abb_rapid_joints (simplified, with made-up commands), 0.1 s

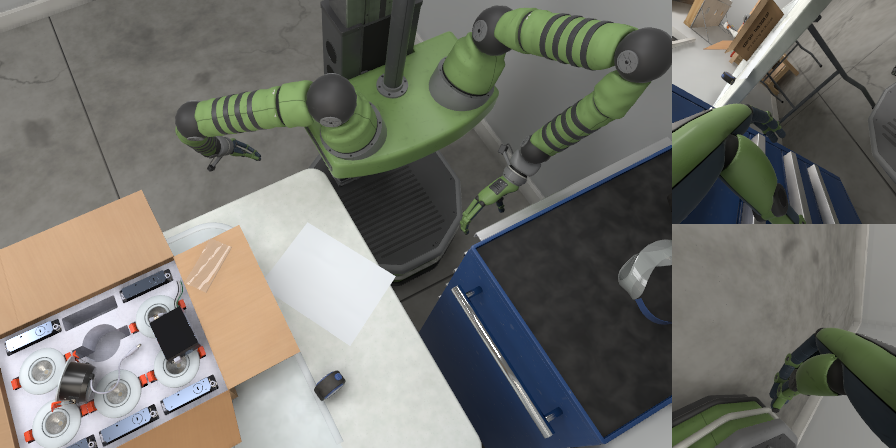R joints 121 90 -13 71 -19 27 59, -316 -372 352, 35 68 -64, -90 7 -42, 0, tips 15 33 146, 23 44 144, 7 44 144. L joints -6 52 -13 143 -54 -44 -44, 387 82 688, 25 -12 -96, -5 99 -13, 118, tips 15 27 141, 23 -110 144, 6 -110 144. Torso joints 412. Camera 768 -586 2061, -37 19 -91, 46 89 0
T_ROB_R: MoveAbsJ [121.0,89.7,-13.3,70.5,-18.9,27.3,58.9], v10, fine, tool0;
T_ROB_R: g_MoveTo 0.0;
T_ROB_R: Set_thumb [14.6,33.5,146.0];
T_ROB_R: Set_index [22.9,44.2,144.1];
T_ROB_R: Set_middle [6.5,44.5,143.6];
T_ROB_L: MoveAbsJ [-6.4,51.7,-12.8,143.3,-54.1,-44.2,-44.2], v10, fine, tool0;
T_ROB_L: g_MoveTo 118.1;
T_ROB_L: Set_thumb [15.1,27.5,140.9];
T_ROB_L: Set_index [23.1,-110.2,143.8];
T_ROB_L: Set_middle [6.1,-110.3,143.7];
Set_torso [412.0];

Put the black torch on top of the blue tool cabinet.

T_ROB_R: MoveAbsJ [121.1,95.5,-6.3,63.1,-32.8,13.1,42.8], v500, fine, tool0;
T_ROB_R: g_MoveTo 0.5;
T_ROB_R: Set_thumb [14.9,37.1,145.9];
T_ROB_R: Set_index [22.3,41.9,143.2];
T_ROB_R: Set_middle [6.4,44.3,144.0];
T_ROB_L: MoveAbsJ [-6.5,51.6,-12.8,143.3,-54.1,-44.2,-44.2], v10, fine, tool0;
